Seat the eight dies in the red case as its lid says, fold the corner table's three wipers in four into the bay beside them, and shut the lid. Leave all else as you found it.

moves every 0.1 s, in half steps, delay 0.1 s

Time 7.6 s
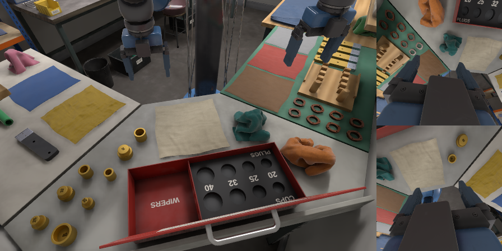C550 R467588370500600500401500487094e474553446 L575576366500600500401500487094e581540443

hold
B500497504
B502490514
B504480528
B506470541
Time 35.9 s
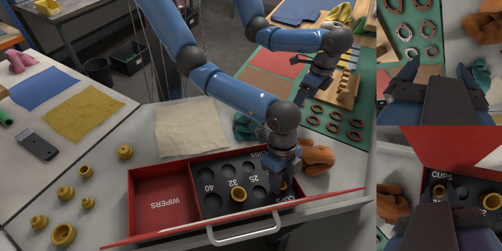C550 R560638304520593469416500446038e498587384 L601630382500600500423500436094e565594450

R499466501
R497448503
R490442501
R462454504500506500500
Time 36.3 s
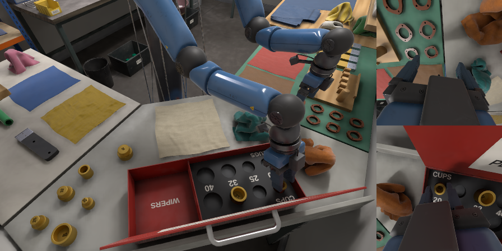C550 R560631304520593469416500446038e498586384 L601630382500600500423500436094e565594450

R429472508500512500500
R408488509501514501500
R398496510503516500500
R394500511503518500500
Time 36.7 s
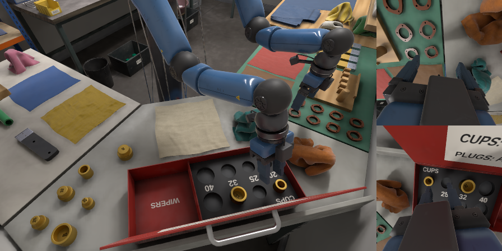C550 R547624306518593467412500452038e491593386 L601630382500600500423500436094e565594450

R394500511501518501500
R394500511501518501500
R394500511501518501500
R392500513501518501500
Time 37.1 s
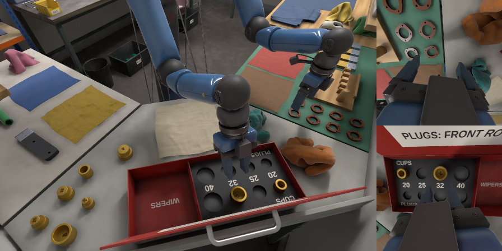C550 R524623308514593466407501464038e480602391 L601630382500600500423500436094e565594450

R392500513501518501500
R394500511501518501500
R395500510501516501520
R395502510501516501500
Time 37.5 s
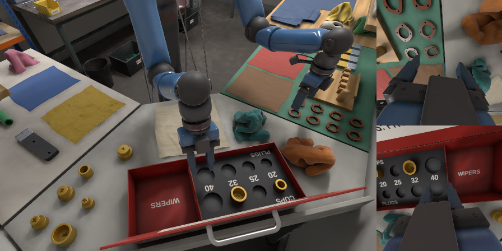C550 R501623311509593465403501477038e469608396 L601630382500600500423500436094e565594450

R394502511501518501500
R395502513501518501500
R397502512501516501500
R397504512500516500500
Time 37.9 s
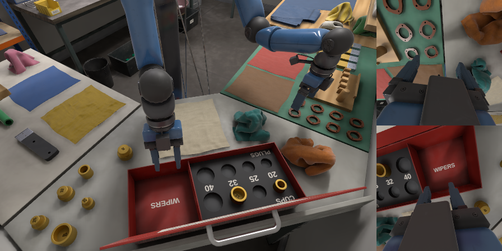C550 R477624314504594465401501490054e461611400 L601630382500600500423500436094e565594450

R397504512500518500500
R394504511501518501500
R394504511501518501500
R397504512499518501500
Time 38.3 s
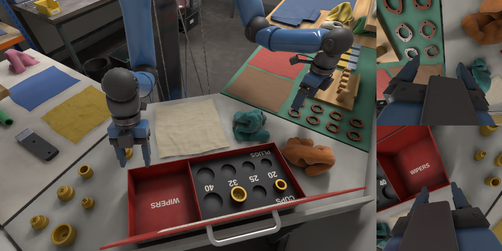C550 R454624317500594466400501503058e453613404 L601630382500600500423500436094e565594450

R397504512499516501500
R397504512500516500500
R395504513501518501500
R397506512501518501500
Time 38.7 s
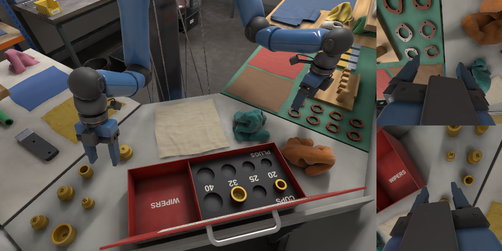C550 R431626319496594466401501515058e446614406 L601630382500600500423500436094e565594450

R404510510500516500500
R429528508499512501500
R458546505499506501500
R482558504
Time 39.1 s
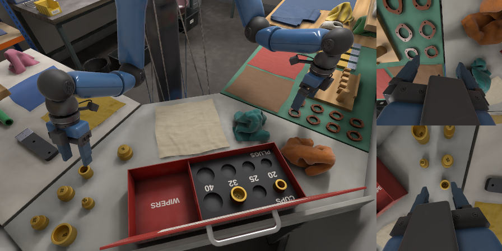C550 R411629322491594467404501527058e441613406 L601630382500600500423500436094e565594450

R496558501
R501550501
R500538500
R500532500
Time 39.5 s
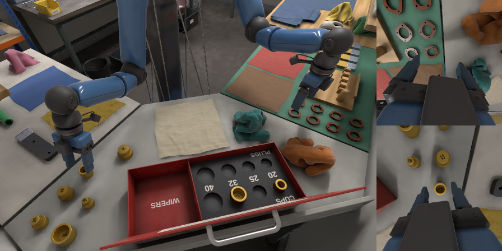C550 R409641322491594467404501528058e442615411 L601630382500600500423500436094e565594450

R500528500500502500500
R500516500
hold
hold
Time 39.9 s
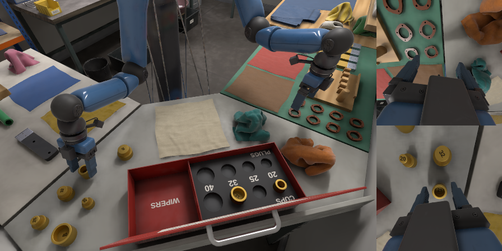C550 R408647322491594467404501528058e442616413 L601630382500600500423500436094e565594450

R501498501500500500460
R500498500500500500460
R500500500500500500460
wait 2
R500498500500500500460
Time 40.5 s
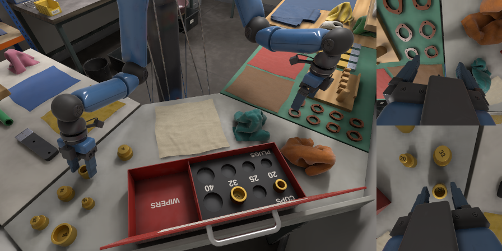C550 R409647322491594467404500528048e442616413 L601630382500600500423500436094e565594450

R500498500500500500464
hold
hold
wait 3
R500484500
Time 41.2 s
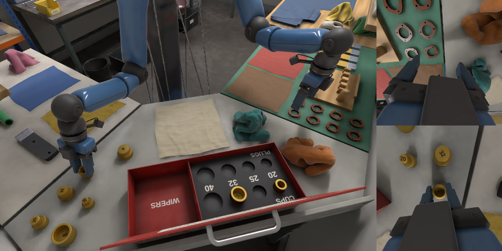C550 R409647322491594467404500528035e442616413 L601630382500600500423500436094e565594450

R503468500
R516454499500496500500
R533444496499494501500
R555440491496492501500
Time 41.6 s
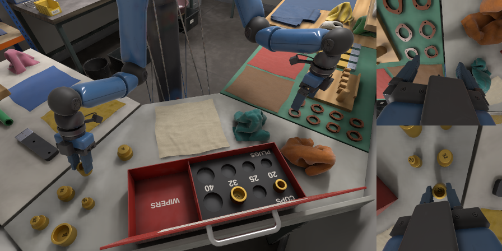C550 R411639322491594466404500527035e442615411 L601630382500600500423500436094e565594450

R575442488496488501500
R581442488496486501500
R582442487494486500500
R585448487496486499500
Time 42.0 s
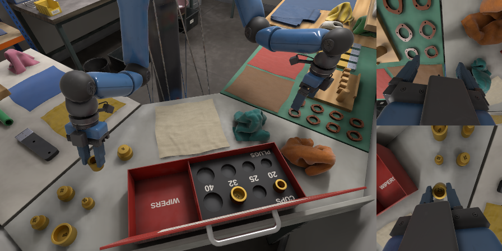C550 R427626319493592462402500518035e445615408 L601630382500600500423500436094e565594450

R589458486497484500500
R595472486499484501500
R599486487500484500500
R599496487501484499500
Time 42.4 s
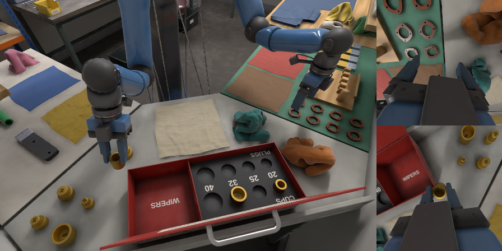C550 R447619316497592460400499507035e450613403 L601630382500600500423500436094e565594450

R601498486501482499500
R601500486501482499500
R599500487503484500500
R599498487501484501500
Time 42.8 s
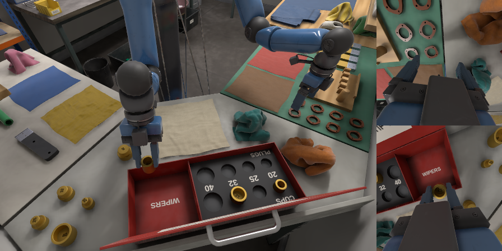C550 R470619312502592462400499494035e458611400 L601630382500600500423500436094e565594450

R599500487500482500500
R601500488501482499500
R601498488501484499500
R599498487501484499500
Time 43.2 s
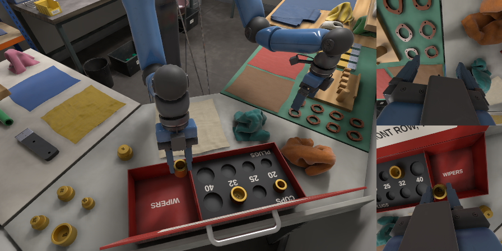C550 R492619309506593463402499481035e466608395 L601630382500600500423500436094e565594450

R599500487503484500500
R599500487503484500500
R601498488500482500500
R601498488500482500500
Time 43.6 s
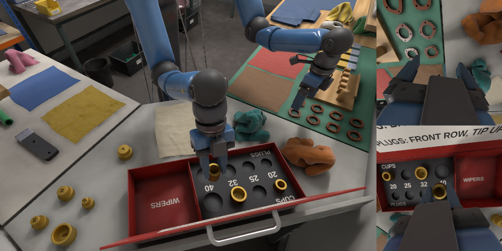C550 R514619306510594466405499469035e475603390 L601630382500600500423500436094e565594450

R599498487501484499500
R596498487501484499500
R592500488501484499500
R572510491500488500500
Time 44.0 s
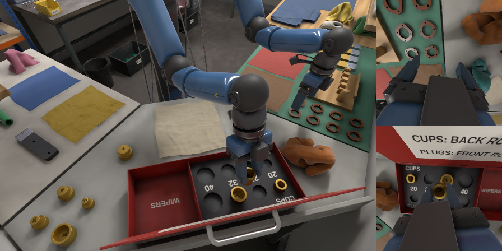C550 R536619303514594469410499457035e486595384 L601630382500600500423500436094e565594450

R550520494500492500500
R527530496
R509536497499498499500
R500536500
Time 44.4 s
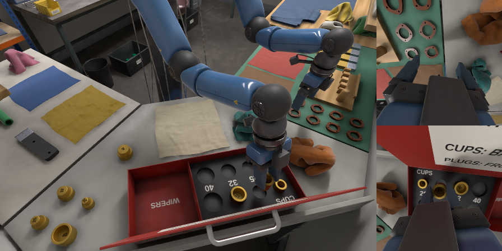C550 R546625302516594470412500452035e492589382 L601630382500600500423500436094e565594450

R499530501
R499516501
hold
hold
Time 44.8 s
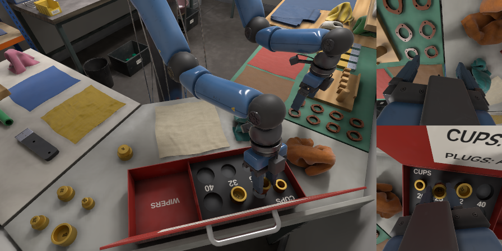C550 R546630302516594470412500452035e491591383 L601630382500600500423500436094e565594450

hold
hold
R500500500
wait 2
R499504499
R500510497
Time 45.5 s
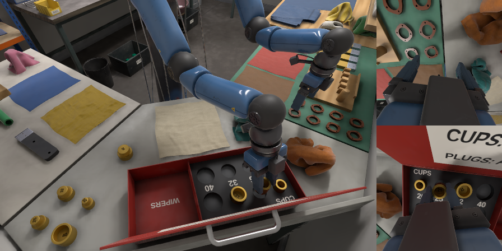C550 R546630302516594470412500452035e491591383 L601630382500600500423500436094e565594450

R500512497
R500512497
R499512499
R499512501
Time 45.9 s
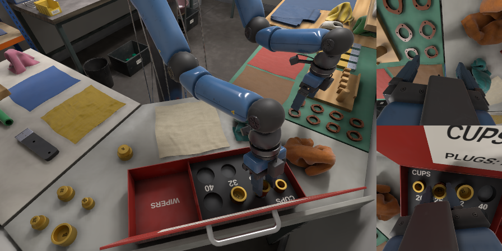C550 R546633301516594470412500452035e491591383 L601630382500600500423500436094e565594450

R499512501
R500510500
R500510500
R500510500
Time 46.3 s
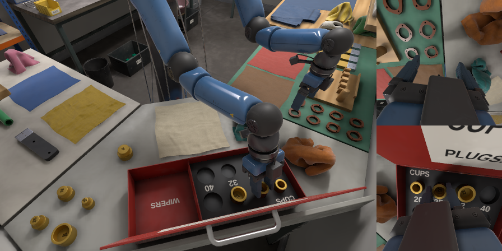C550 R546636301516594470412500452035e491591383 L601630382500600500423500436094e565594450

R499506501
hold
hold
R500498500
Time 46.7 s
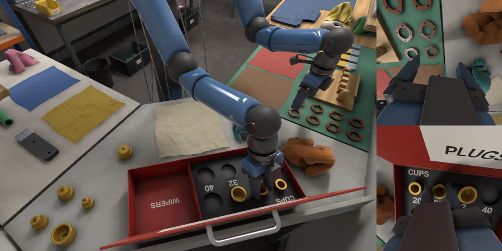C550 R546638301516594470412500452035e491591384 L601630382500600500423500436094e565594450

R500498500500500500510
R500498500500500500508
hold
hold
hold
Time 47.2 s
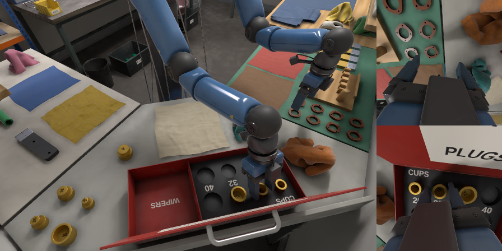C550 R546637301516594470412500452043e491591384 L601630382500600500423500436094e565594450

hold
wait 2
R500486500
R500468500
R497450500
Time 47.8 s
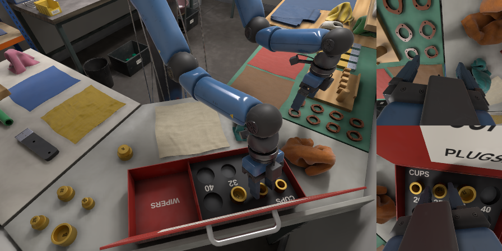C550 R546635301516594470412500452043e491591384 L601630382500600500423500436094e565594450

R489442500500502500500
R462454492500506500500
R432472485500512500500
R410488482500516500500
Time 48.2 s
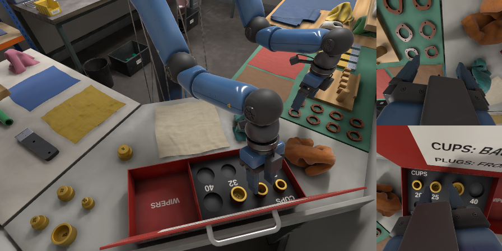C550 R540625300515594469411500455043e490591382 L601630383500600500423500436094e565594450

R400496480500518500500
R397500480500520500500
R398498479500520500500
R398498479500518500500
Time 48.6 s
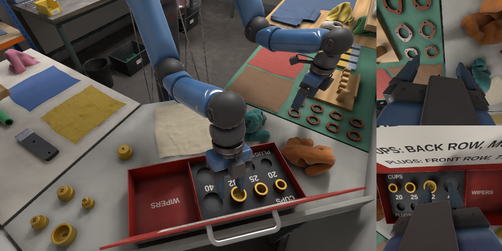C550 R518624296511594467405500468043e480596383 L601630382500600500423500436094e565594450

R398498482500518500500
R398498482500520500500
R398498479499520501500
R397500480499518501500
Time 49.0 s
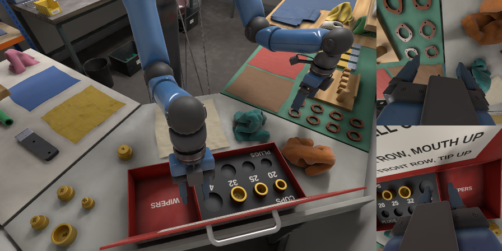C550 R496624291507594465402500482043e471599382 L601630382500600500423500436094e565594450

R397498480500518500530
R400500480500518500500
R400500480500520500500
R397502480500520500500
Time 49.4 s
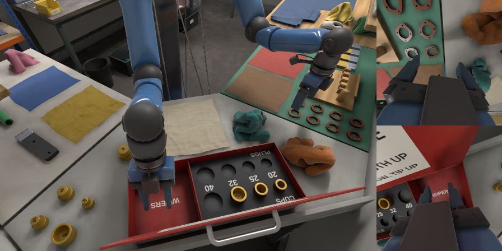C550 R473624287502594465400500496043e462599381 L601630382500600500423500436094e565594450

R397502480499518501500
R398504482499518501500
R398504482500520500500
R398504482500520500500
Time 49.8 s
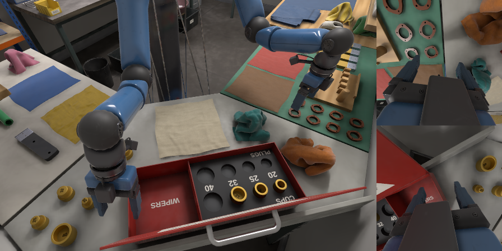C550 R450625283497593465401500511073e453598379 L601630382500600500423500436094e565594450

R400504480500518503500
R398504482500518503500
R398502482500518500500
R400506480500518500500
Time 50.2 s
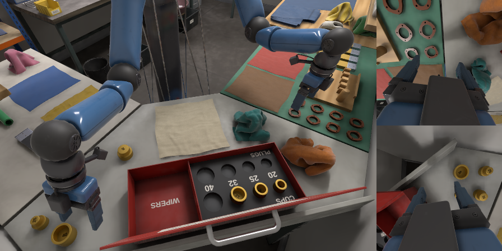C550 R428626279491594466403500525073e445595375 L601630382500600500423500436094e565594450

R407512482500518500500
R434530489499514501500
R460546494499508501500
R483556497
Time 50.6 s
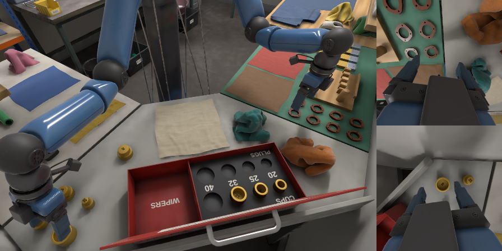C550 R410631276487594467407500536073e437589372 L601630382500600500423500436094e565594450

R494554500
R501548501
R501538501
R501532501
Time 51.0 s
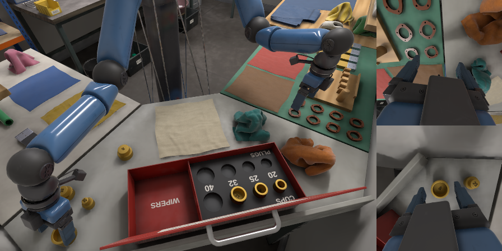C550 R409642275487593467407500536073e436590372 L601630382500600500423500436094e565594450

R500526500
R500516500
hold
hold
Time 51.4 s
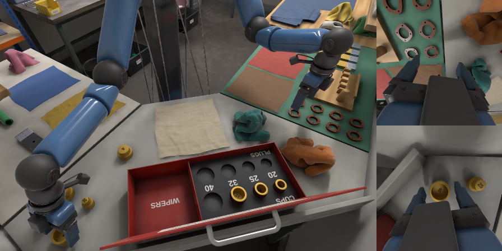C550 R409647275487593467407500536073e436590372 L601630382500600500423500436094e565594450

hold
R501498501500500500460
R501498501500500500460
R500500500500500500460
R499500501500500500460
R499498501500500500460
